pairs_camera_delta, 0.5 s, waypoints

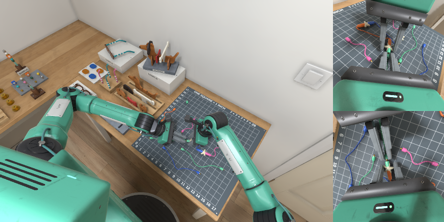R 116 140 874, -36 47 81, 15 -82 55, 30. L 78 136 875, 83 41 38, -15 82 -55, 10. Base. Camera 1637, -3 -55 -83

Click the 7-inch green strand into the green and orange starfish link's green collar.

R: position x=-11 y=-2 z=+1 rotation rx=+0.5 ry=-0.8 rz=+0.7 grip=-30 | L: position x=+11 y=+2 z=-1 rotation rx=-0.1 ry=+0.6 rz=-0.4 grip=-10 | base forward=+0 left=+0 turn_left=+0.0
